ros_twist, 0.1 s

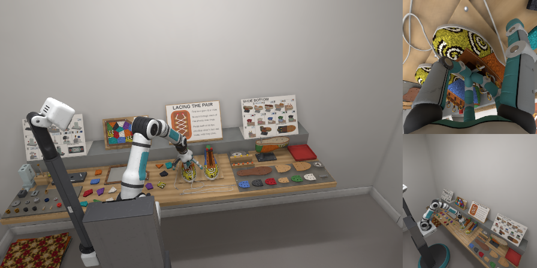R 571 -280 96, 24 -15 -96, 94 -20 27, 0, tips 0 -9 133, 95 -31 142, 6 8 133, -5 3 134, -95 -31 142. Base. Camera -833 -279 1203, 85 -6 -53, -10 -99 -5

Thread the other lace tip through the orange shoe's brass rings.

twist: {linear: {x: 0.001, y: 0.006, z: -0.004}, angular: {x: 0.08, y: -0.25, z: -0.02}}
gripper: {position: 0.000}
thumb: {thumb_x: 0.000, thumb_y: 0.000, thumb_z: 0.000}
index: {index_x: 0.000, index_y: 0.000, index_z: 0.000}
middle: {middle_x: 0.000, middle_y: 0.000, middle_z: 0.000}
ring: {ring_x: 0.009, ring_y: -0.006, ring_z: -0.004}
little: {little_x: 0.012, little_y: 0.004, little_z: 0.006}
cmd_vel: {linear: {x: 0.000, y: 0.000}, angular: {z: 0.00}}
